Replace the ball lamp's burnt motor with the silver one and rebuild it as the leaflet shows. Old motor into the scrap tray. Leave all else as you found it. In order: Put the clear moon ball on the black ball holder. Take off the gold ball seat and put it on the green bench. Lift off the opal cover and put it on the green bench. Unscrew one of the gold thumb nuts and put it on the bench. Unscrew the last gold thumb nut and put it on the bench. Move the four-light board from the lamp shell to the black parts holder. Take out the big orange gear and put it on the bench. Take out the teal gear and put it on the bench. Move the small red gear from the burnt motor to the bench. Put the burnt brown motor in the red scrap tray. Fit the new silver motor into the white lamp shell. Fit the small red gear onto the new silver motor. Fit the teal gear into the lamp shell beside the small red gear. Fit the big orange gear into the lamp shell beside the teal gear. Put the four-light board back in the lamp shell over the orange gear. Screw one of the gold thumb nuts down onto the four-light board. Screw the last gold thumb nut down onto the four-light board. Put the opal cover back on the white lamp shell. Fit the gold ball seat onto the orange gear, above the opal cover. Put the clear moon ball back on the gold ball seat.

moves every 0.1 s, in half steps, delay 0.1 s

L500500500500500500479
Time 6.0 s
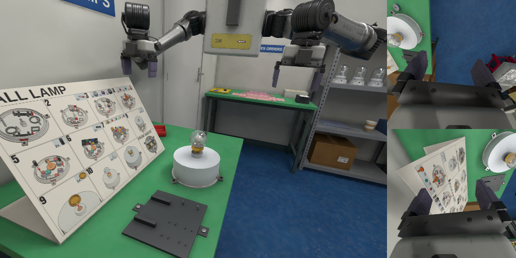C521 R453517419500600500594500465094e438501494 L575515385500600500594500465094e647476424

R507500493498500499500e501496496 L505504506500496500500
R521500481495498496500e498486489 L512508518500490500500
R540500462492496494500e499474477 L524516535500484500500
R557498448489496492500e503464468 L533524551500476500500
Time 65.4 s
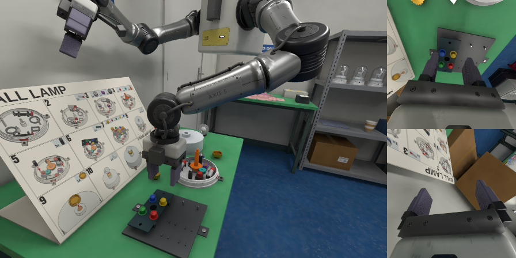C521 R424496375498576435562450440094e444482481 L487573351500600499594500465048e561491359

L552472587
L552472587
L552472589
L550476587
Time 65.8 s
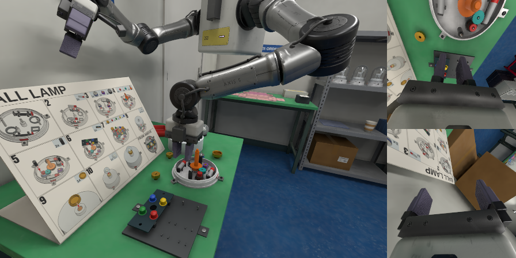C521 R424496375498576435562450440094e444482481 L498567370499600500594500465025e573488358

L545504575
L536536560
L520556537e495524508
L507556514
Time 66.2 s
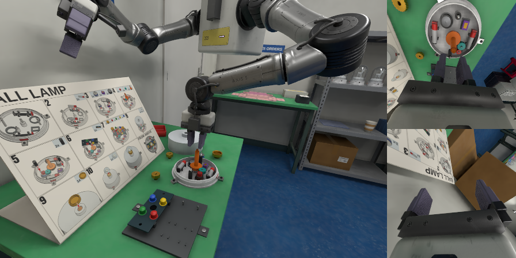C521 R424496375498576435562450440094e444482481 L508567386500600500594500465025e578488359

L498546500
L500534498
L500522500
L500512500500500500485
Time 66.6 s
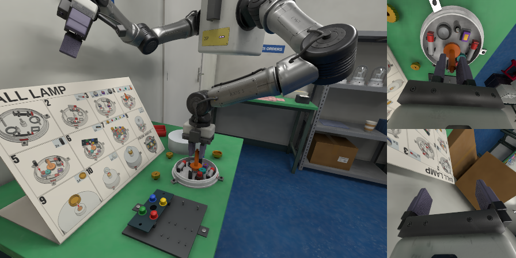C521 R424496375498576435562450440094e444482481 L509577387500600500594500465025e576493361

hold
L500502500
hold
hold
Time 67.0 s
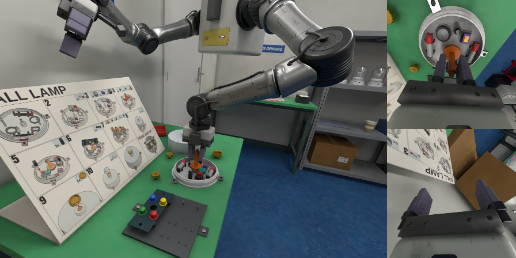C521 R424496375498576435562450440094e444482481 L509579387500600500594500465021e576494361

hold
hold
L500500500500500500496
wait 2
L500490500
L500478500
L500466498
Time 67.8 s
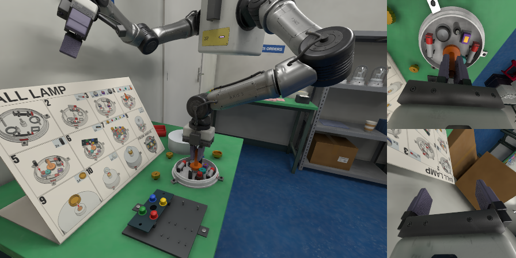C521 R424496375498576435562450440094e444482481 L509578387500600500594500465014e576493361

L494458500
L472452504
L444458506
L418490507
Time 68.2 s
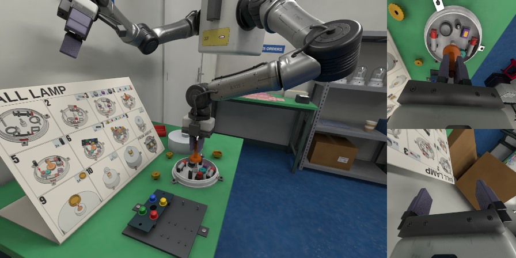C521 R424496375498576435562450440094e444482481 L507570388500600500594500465014e576490360

L404526510
L399546513e405546526
L402548510
L426548505
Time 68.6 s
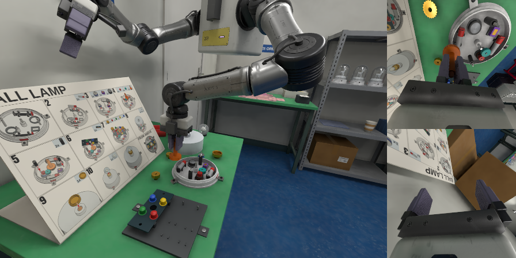C521 R424496375498576435562450440094e444482481 L487573390500600500594500465014e559498363

L452548505
L480540503
L494528500
L502516498
